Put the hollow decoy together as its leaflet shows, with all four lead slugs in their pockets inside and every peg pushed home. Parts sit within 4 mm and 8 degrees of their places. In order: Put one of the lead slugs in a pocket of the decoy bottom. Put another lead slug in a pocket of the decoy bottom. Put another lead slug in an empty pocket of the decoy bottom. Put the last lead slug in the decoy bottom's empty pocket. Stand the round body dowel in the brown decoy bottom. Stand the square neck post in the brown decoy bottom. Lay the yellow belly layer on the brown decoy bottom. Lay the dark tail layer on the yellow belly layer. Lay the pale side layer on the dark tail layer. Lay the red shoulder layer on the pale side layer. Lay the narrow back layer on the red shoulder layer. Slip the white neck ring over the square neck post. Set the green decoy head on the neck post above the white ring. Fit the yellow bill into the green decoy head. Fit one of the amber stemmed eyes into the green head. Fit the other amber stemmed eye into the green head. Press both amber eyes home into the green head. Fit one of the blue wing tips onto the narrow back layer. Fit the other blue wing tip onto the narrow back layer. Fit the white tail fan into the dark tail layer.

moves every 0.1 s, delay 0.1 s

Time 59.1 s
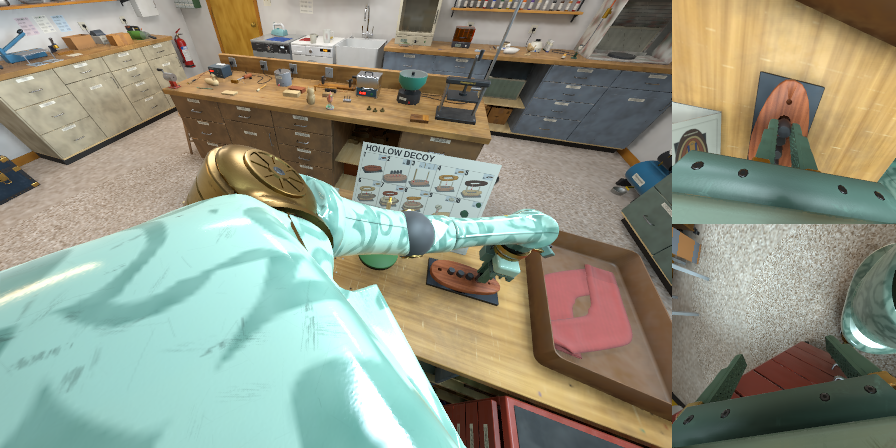C548 R526690148474589463476531592110e480602156 L607648328500600500466500406018e536585317 E569548

L501504499
L500505499500500499500
L500505500
L500505500
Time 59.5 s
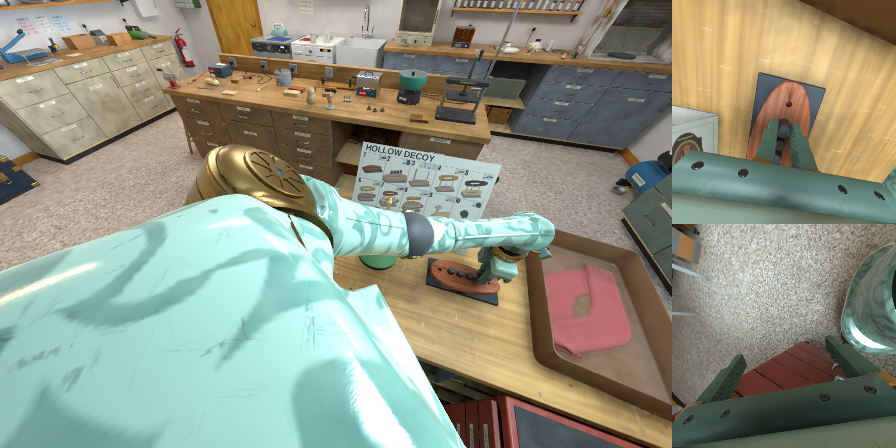C548 R526690148474589463476531592110e480602156 L607651328501600499466500406018e536585317 E569548

L500504500
hold
hold
L499500500500500500510
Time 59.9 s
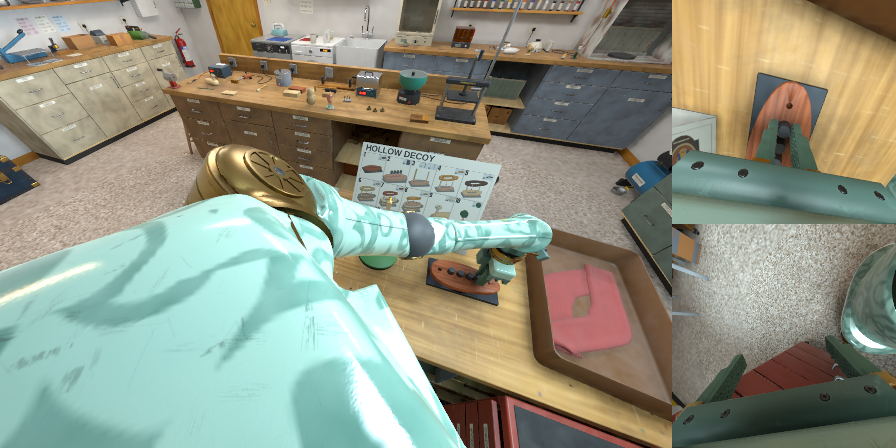C548 R526690148474589463476531592110e480602156 L608652328502600499466500406018e536585317 E569548

L500500500500500500509
L500500500
hold
hold
L499495500
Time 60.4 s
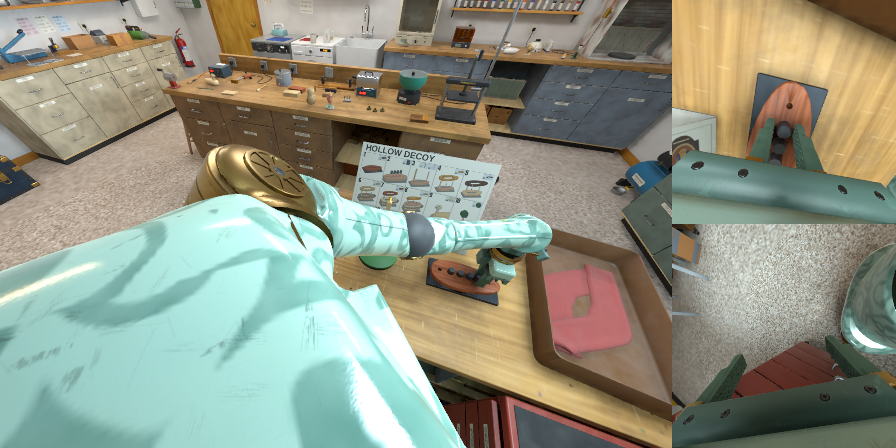C548 R526690148474589463476531592110e480602156 L608652328502600499466500406027e536585317 E569548

L500488500
L500475500
L499462501500500500497
L497453503500499500500
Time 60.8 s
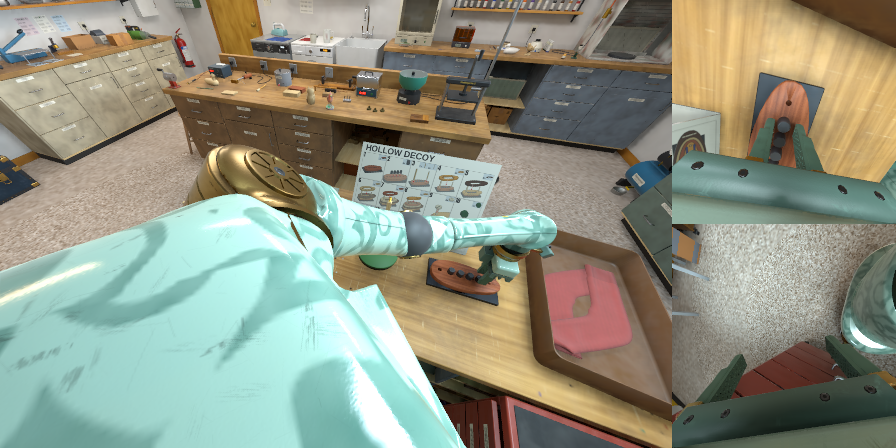C548 R526690148474589463476531592110e480602156 L608647328502600499466500406027e535586318 E569548

L495448505500498501500
L491449509500494501500
L487454514500489501500
L483462518500486501500e492494517
